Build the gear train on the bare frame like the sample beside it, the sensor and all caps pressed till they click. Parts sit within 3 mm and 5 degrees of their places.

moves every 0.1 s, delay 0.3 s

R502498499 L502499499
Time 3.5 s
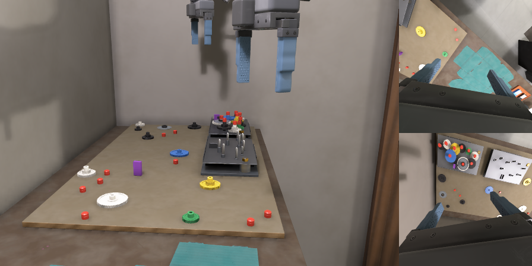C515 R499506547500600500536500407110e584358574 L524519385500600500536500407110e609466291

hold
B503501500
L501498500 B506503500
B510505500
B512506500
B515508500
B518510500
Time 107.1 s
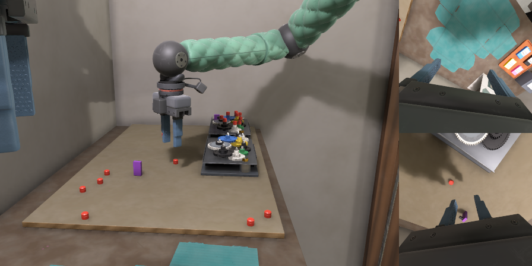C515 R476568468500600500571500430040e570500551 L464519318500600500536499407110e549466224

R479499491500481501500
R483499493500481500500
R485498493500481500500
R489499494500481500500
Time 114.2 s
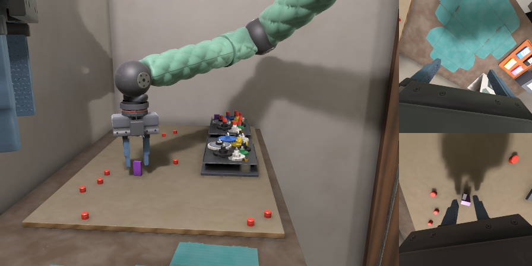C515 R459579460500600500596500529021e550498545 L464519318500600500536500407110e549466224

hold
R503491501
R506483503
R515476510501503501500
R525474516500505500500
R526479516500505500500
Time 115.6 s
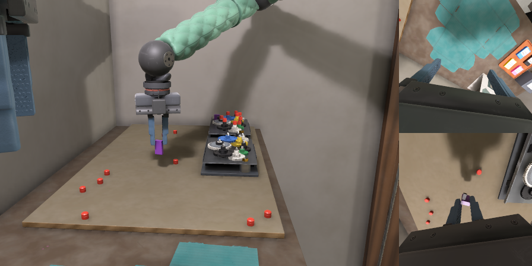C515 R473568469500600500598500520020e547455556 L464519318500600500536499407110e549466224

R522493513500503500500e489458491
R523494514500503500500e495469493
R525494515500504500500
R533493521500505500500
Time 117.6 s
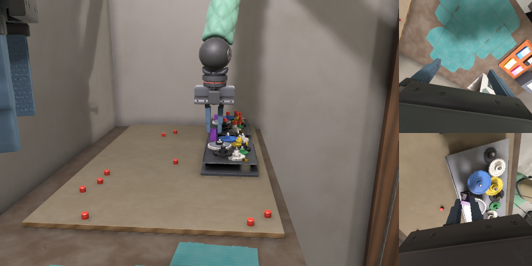C515 R509566494500600500600500493020e540400546 L464519318500600500536500407110e549466224

R502505499
R502507499
R502508499
R502509500
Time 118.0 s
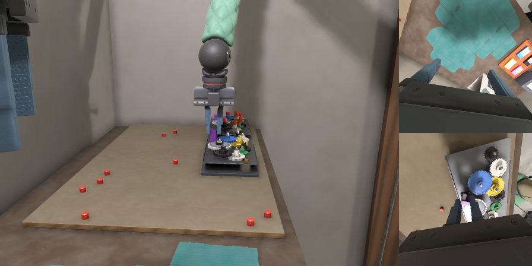C515 R509568494500600500600500493020e540402546 L464519318500600500536500407110e549466224

R502511500
hold
hold
hold
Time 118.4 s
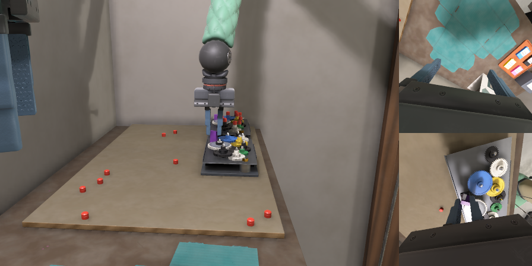C515 R509568494499600501600501494021e539403547 L464519318500600500536500407110e549466224

hold
R501505499
R501502499
R501501499
R502501499
hold
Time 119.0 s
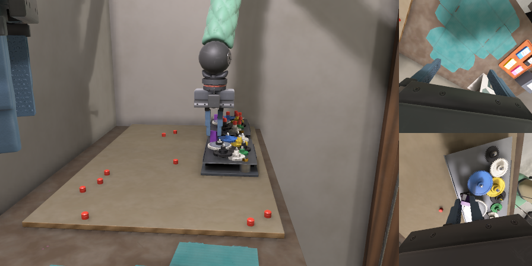C515 R509569494500600501600500493020e539403547 L464519318500600500536500407110e549466224

R503501500
R502501500
hold
R501501500
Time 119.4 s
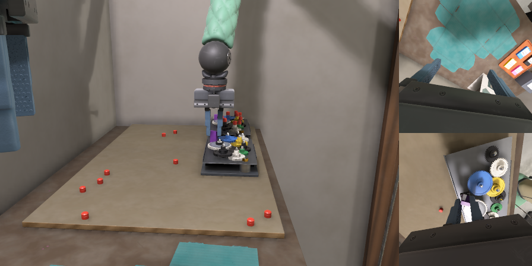C515 R509569494500600500600500493020e539403547 L464519318500600500536500407110e549466224

R501501499
hold
hold
R502505499
R502508500
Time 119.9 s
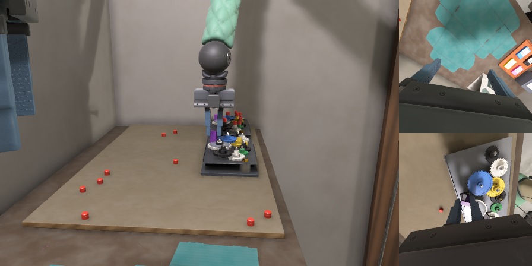C515 R509569494500600501600500493020e539403547 L464519318500600500536500407110e549466224

hold
hold
hold
hold
R502503499
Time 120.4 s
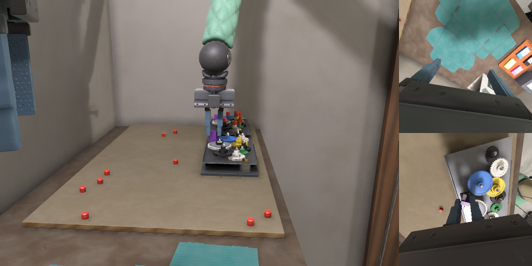C515 R509569494500600500600501493020e539403547 L464519318500600500536500407110e549466224

R502498499
R502494499
R502491499
R503491499
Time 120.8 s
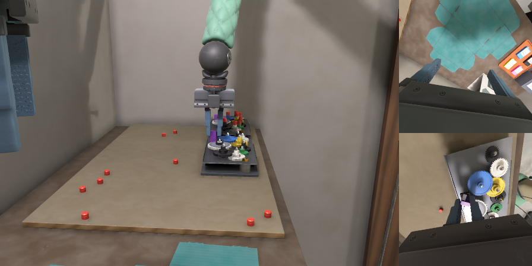C515 R509569494500600501600500493020e539403546 L464519318500600500536499407110e549466224

hold
hold
hold
hold
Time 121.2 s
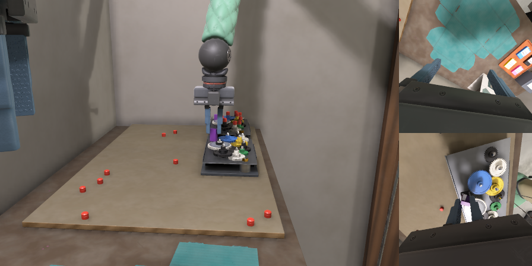C515 R509566493500600500600500493020e540400546 L464519318500600500536500407110e549466224

hold
R501499500
hold
hold
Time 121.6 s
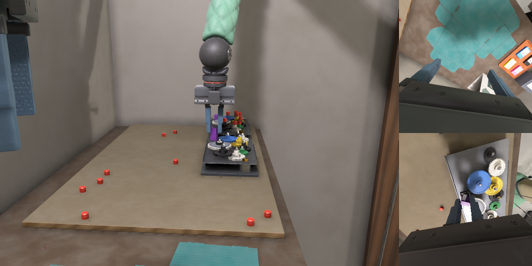C515 R509566494500600500600500493020e540400546 L464519318500600500536499407110e549466224

hold
R501500500
R501502500
R501504500
R501505499
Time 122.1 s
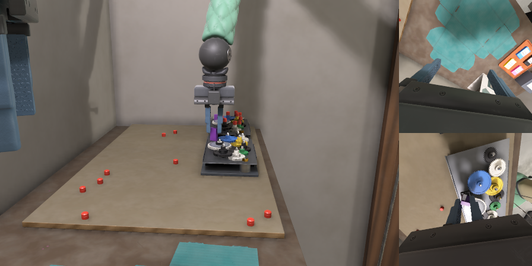C515 R509566494500600500600500493020e540400546 L464519318500600500536500407110e549466224

R502504499
R502502499
hold
hold
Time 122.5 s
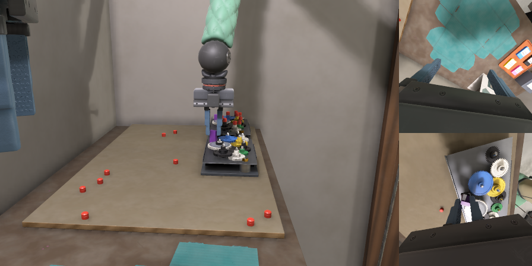C515 R508569494500600500600500493020e539403547 L464519318500600500536500407110e549466224

hold
R502505500
R502508499
R502509500
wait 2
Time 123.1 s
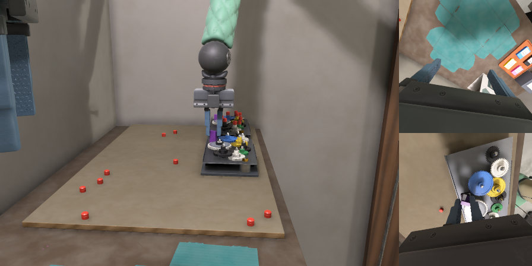C515 R508569494500600500600500493020e539403547 L464519318500600500536500407110e549466224

R501505499
R501502499
hold
R502502499
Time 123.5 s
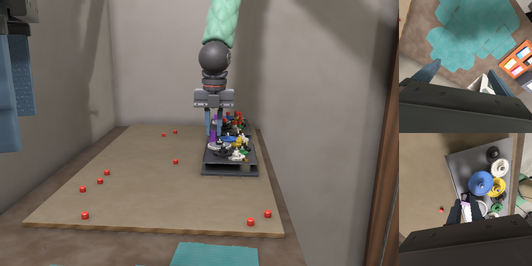C515 R508569494500600500600500494020e539403547 L464519318500600500536500407110e549466224

hold
R503502500
R502502500
hold
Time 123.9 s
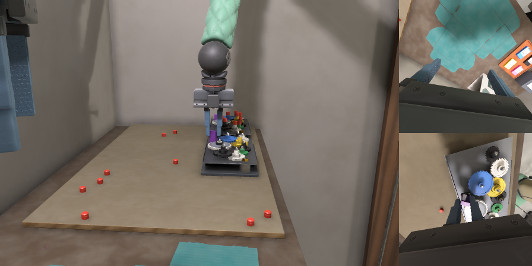C515 R508569494500600501600500493020e539403547 L464519318500600500536499407110e549466224

R501502500
R501502499
hold
R502502499
R502505500
R502508500
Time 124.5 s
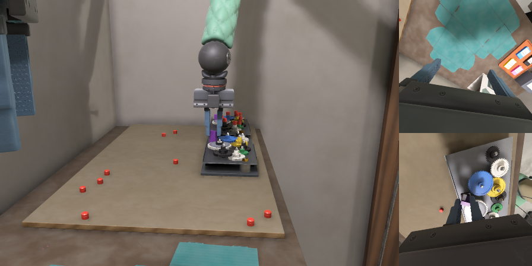C515 R508569494500600501600500493020e539403547 L464519318500600500536500407110e549466224

R502509500
hold
hold
R502503499
R502498499
